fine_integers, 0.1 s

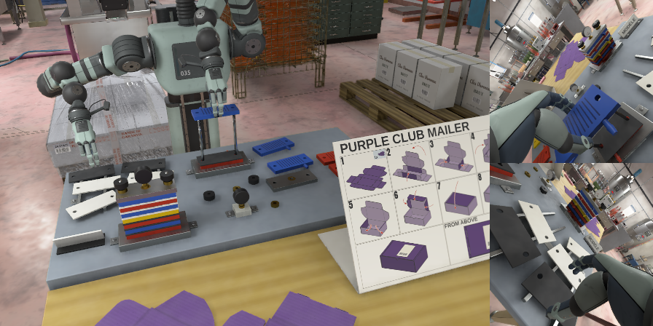R 336 -372 64, 0 1 -100, 100 7 0, 69, tips 12 -2 104, 20 80 105, 5 80 105, -8 34 55. L 420 0 196, 0 0 -100, -100 1 0, 52, tips 13 -6 104, 20 -71 105, 5 -71 105, -8 -36 48. Base. Camera 1526 -210 648, -84 22 -49, 28 96 -4
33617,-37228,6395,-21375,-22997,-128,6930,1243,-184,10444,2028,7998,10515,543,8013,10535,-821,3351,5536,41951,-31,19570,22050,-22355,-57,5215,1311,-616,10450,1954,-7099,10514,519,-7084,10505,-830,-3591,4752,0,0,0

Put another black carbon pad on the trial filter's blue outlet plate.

33624,-37718,6083,-21265,-23069,-131,6934,1251,-197,10446,2025,8016,10512,538,8049,10536,-823,3350,5546,42062,-76,19517,22050,-22355,-82,3765,1390,-2432,10254,1889,-6265,10452,512,-6149,10329,-825,-3515,4809,-8,-10,1
